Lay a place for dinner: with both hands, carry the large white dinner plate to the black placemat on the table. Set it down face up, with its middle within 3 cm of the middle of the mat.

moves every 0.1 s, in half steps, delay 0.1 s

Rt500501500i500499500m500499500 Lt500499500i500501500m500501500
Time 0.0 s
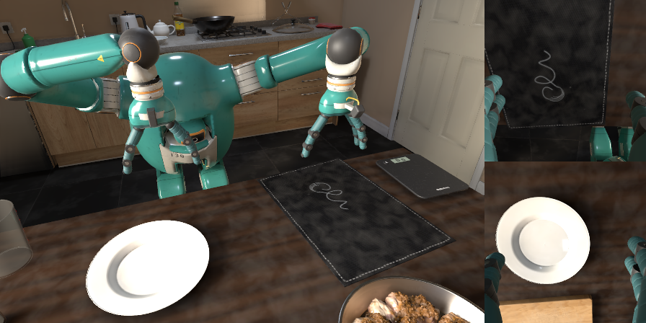C529 R452582397499600500597501526126t500425646i512574647m488574647e381537412 L552591421500600500403500474126t500575645i512426647m488426647e575544492

R496500498501506498500t500509500i500491500m500491500 L495500497499500502500t500491500i500509500m500509500
R492500494502516496500t500512500i500488500m500488500 L488500494t500488500i500512500m500512500
R484502487501532494500t500511500i500489500m500489500 L472500488497498505500t500489500i500511500m500511500
R474502480503550490500t500508499i500490499m500490499 L458502481495498509500t500492500i500511500m500511500
R465506476506566488500t500507500i500489500m500489500 L446504475494498512500t500493500i500511500m500511500
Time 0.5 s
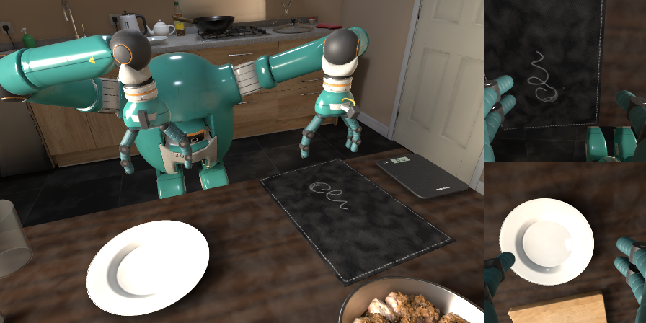C529 R450582395503600501600497508107t500437646i512561647m488561647e378537412 L548591419497600499404497473107t500563646i512438647m488438647e575544490

R459510470510578485500t500506500i500489500m500489500e440506512 L433508468492496516500t500494500i500511500m500511500
R455514466514584485500t500506500i500488500m500488500e436508515 L428512466492496516500t500494500i500511500m500511500
R455516466517588484500t500507500i500489500m500489500e436514515 L426514465492496516500t500494500i500511500m500511500
R454522468519588485500t500508500i500489500m500489500e438516516 L426516465491496518500t500493500i500511500m500511500
R452528467522588487500t500508500i500488500m500488500e442518518 L424522464493496519500t500492500i500511500m500511500
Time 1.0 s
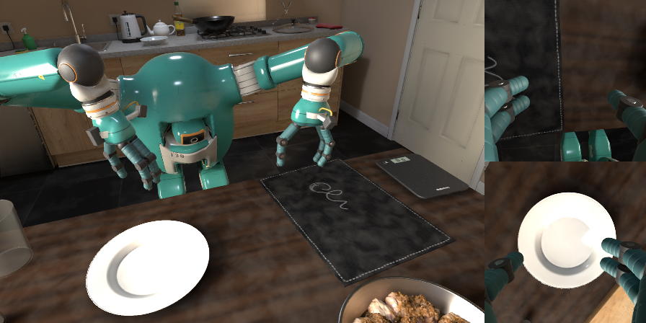C529 R439586387519598504577488437081t500447646i512545647m488545647e363540415 L529594411483598492406482471081t500554646i512455647m488455647e572545483

R455532466525588486500t500508500i500488500m500488500e446522518 L426526465493496519500t500491500i500512500m500512500
R453536465530588486500t500509500i500488500m500488500e451522518 L426528465491496518500t500491500i500512500m500512500
R453540465531586487500t500509500i500488500m500488500e455520518 L426530465491496518500t500491500i500512500m500512500
R455544466533584488500t500510500i500488500m500488500e458524517 L426534465491496518500t500491500i500513500m500513500
R455550466538584488500t500512500i500494500m500494500e463524515 L426540465493496519500t500489500i500506500m500506500
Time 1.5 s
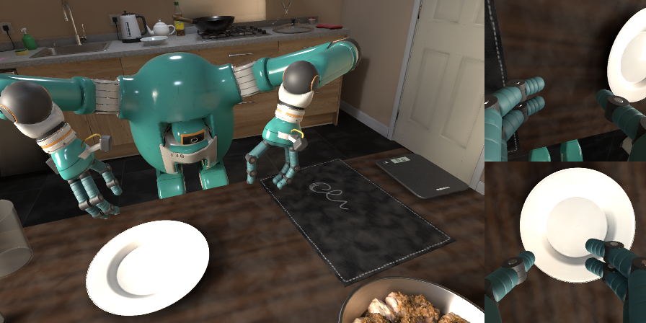C529 R426595379536593507505505400051t500460646i512528647m488528647e349545420 L508602401468593484412464469052t500541646i512472647m488472647e569548474

R455554466541580489500t500512500i500495500m500495500e468522515 L426542465493496519500t500488500i500506500m500506500
R454558468543578490500t500513500 L426546465493496519500t500487500
R454562468543576490500t500504499i500495499m500495499 L429546468494496517500t500498499i500503499m500503499
R455562468545572491500t500513495i500488496m500488496 L431548467492496516500t500490497i500509498m500509498
R461560471542566492500t500504499i500497499m500497499 L435546469492496516500t500495500i500501500m500501500e479528467
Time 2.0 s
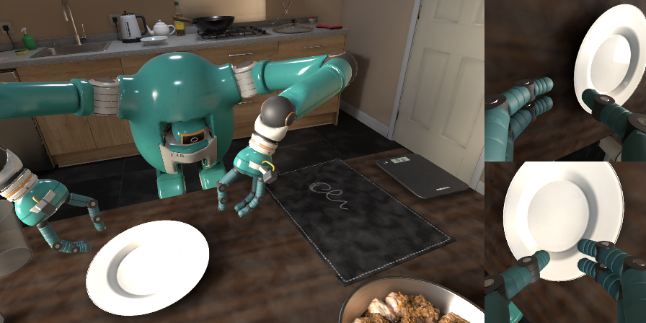C529 R414611370551585510441543432028t500475645i512520646m488520646e340552423 L488613392454586478420449469031t500527646i512479647m488479647e563555464

R468554475537556494500t500513497i500493498m500493498 L446542475495498513500t500490498i500505499m500505499e478526469
R470548480533546497500t500498502i500506502m500506502 L455536477496498512500t500484495i500509497m500509497e482522473
R479536485526532497500t500497502 L468528484495498509500t500501500i500497500m500497500e485524481
R488524489517520497500 L479518489t500505502e492518489
R493514496508512497500 L489510495498500504500i500492502m500492502e495510493
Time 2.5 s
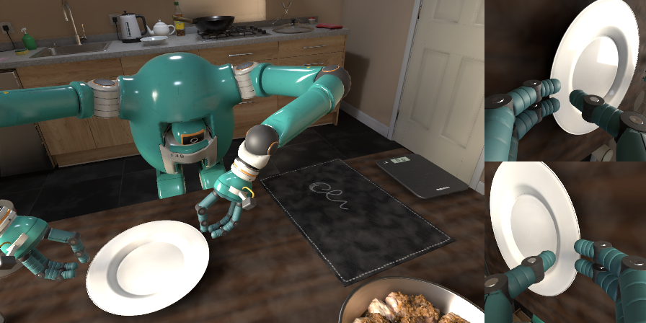C529 R407623364560579511423561478022t500480645i512519646m488519646e339558423 L475623386445579474427439469013t500515643i512485645m488485645e558562456

R498504499
hold
hold
R502502501 L500504500
R504512502 L503518499
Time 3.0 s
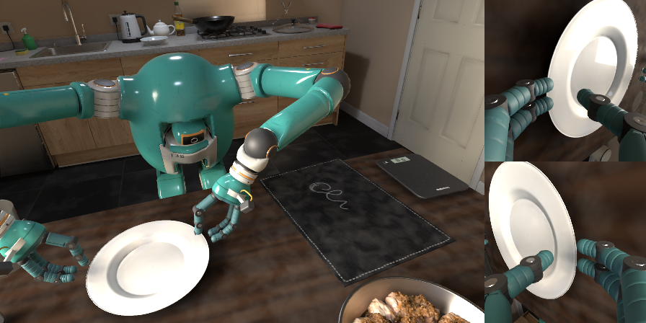C529 R406624364561579511423562482025t500479645i512520647m488520647e339559423 L474624386444579473427438470025t500521645i512480646m488480646e557563455

R506526505e504502496 L506532501
R509532505 L503538499
R510530503 L495534497
R511524505 L487524495
R515514505 L483514494
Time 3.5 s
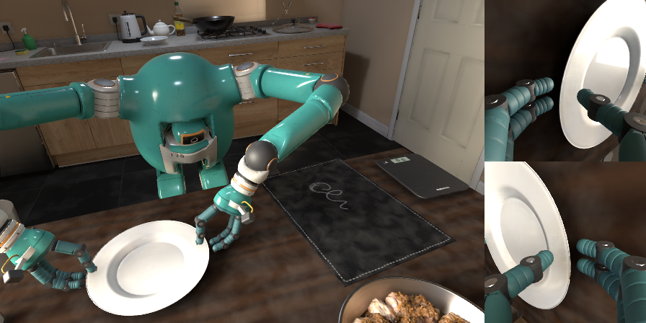C529 R408631365561579511423562482025t500479645i512520647m488520647e340561421 L474632386444579473427438470025t500521645i512480646m488480646e557567454

R521508506 L479508494
R525504508t500504500i500496500m500496500 L477504493t500496500i500504500m500504500
R521500508t500505500i500495500m500495500 L479500492t500495500
R515498505t500505500i500495500m500495500 L483500494i500505500m500505500
R510500503t500505500i500495500m500495500 Lt500495500i500505500m500505500
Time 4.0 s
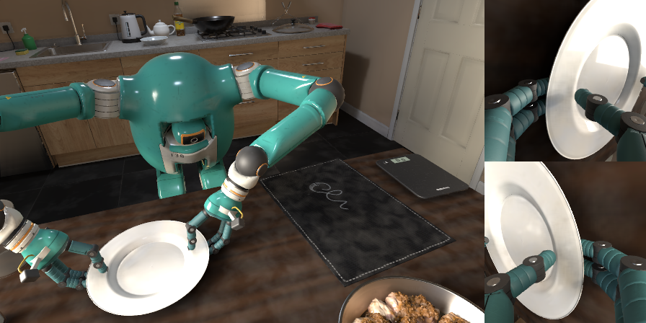C529 R413632367561579511423562482018t500482646i512517647m488517647e341561420 L468633384444579473427438470018t500518645i512483646m488483646e553568451

Rt500505500i500495500m500495500 Lt500495500i500505500m500505500
Rt500505500i500500499m500498500 Lt500495500i500505500m500505500
Rt500505500i500501500m500500499 Lt500495500i500499500m500499500
Rt500505500 L497498501t500495500
Rt500505500 Lt500495500i500499499m500499499
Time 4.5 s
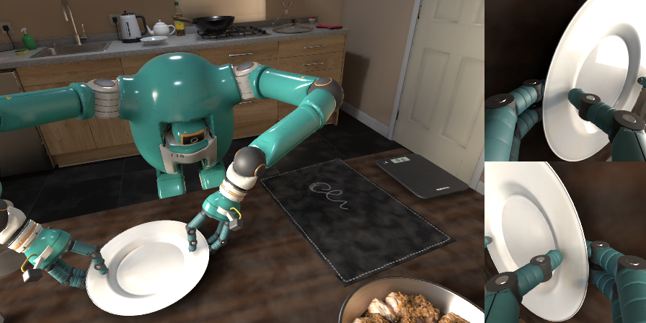C529 R414632367561579511423562482009t500489646i512516647m488515647e342561420 L468633384444579473427438470009t500511645i512485647m488485647e552568450

Rt500503500i500499500 Lt500495500
Rt500502499i500496499m500497500 Lt500499499i500504499m500504499
Rt500504497i500494498m500494498 Lt500497497i500506498m500506498
Rt500506496i500493497m500493498 Lt500495496i500508497m500508497
R500498500 L500498500
R500490500i500493498m500493498 L500490500
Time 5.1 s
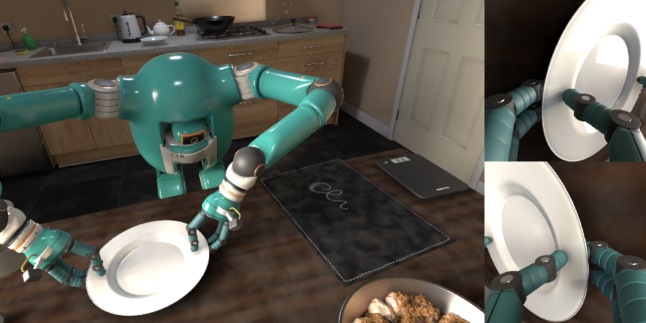C529 R414632367561579511423562482002t500495644i512514646m488514646e342561420 L468634384444579473427438470002t500505643i512486646m488486646e552568450

R500480500 L500480500t500497499i500506498m500506498
R500468500t500503499 L500468500
R499456502 L500456500
R500452500 L500452500
R502458501 L501458503
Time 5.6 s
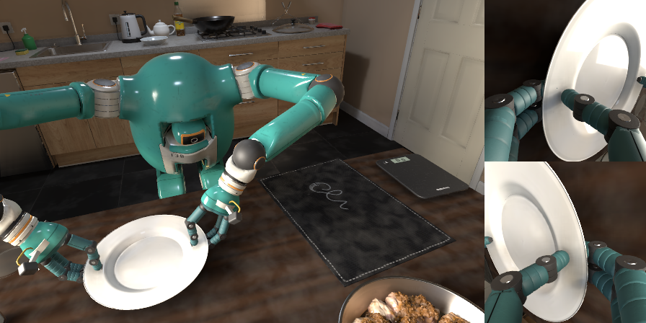C529 R414626367561579511423562482000t500495643i512513647m488513646e341559421 L467628383444579473427438470001t500504643i512486646m488486646e553565451

R500474500 L499474502
R500490500 L500490500
R500498500t500503499
hold
R502498501i500493497 L502498501
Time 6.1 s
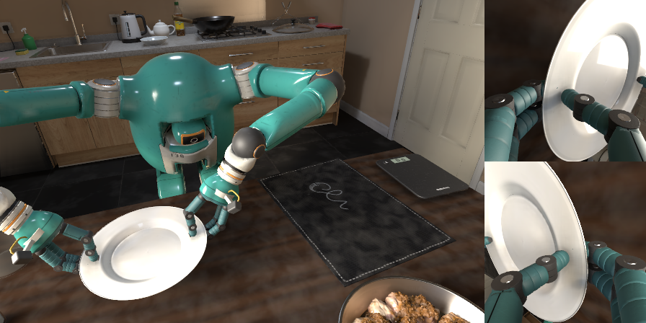C529 R414621367561579511423562482000t500495643i512513647m488513646e340558422 L468622384444579473427438470001t500504643i512486646m488487646e553563451

R512496506m500493497e506492496 L511496505
R528492512e509488496 L527492514
R552486522e516488490 L551488524
R571484532e519488489 L572486530t500498499
R590486539e529488483 L588488538500498500500
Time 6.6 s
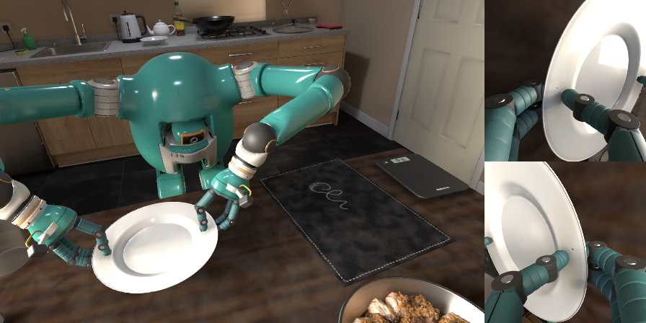C529 R422619370561579511423562482000t500496643i512513646m488513646e342556421 L476620387444579473427438469001t500504643i512486646m488487646e558562456

R602488543500498500500e541488476 L599488543
R608494548e552484473 L608494548
R611496547 L609496546
R609496546 L609498546
R609498546 L608500548e534492580
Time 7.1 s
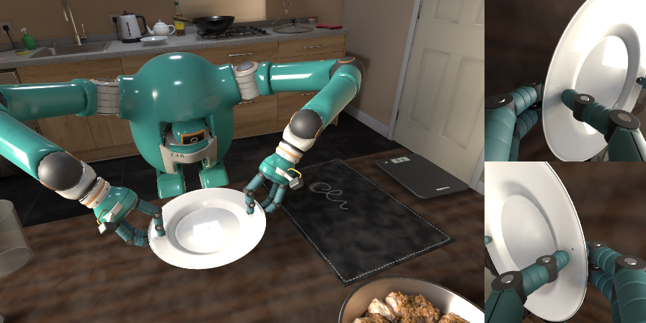C529 R450618381560579511423561482000t500496643i512513646m488513646e354552415 L504619398445578472428438469001t500504643i512486646m488487646e573561476

R611498547 L608498548
R608498548e587482479 L607498545
R609496546e593478484 L607498545
R611498547t500502500e598482489 L609498546
R611498547500498500500e601484495 L608498548
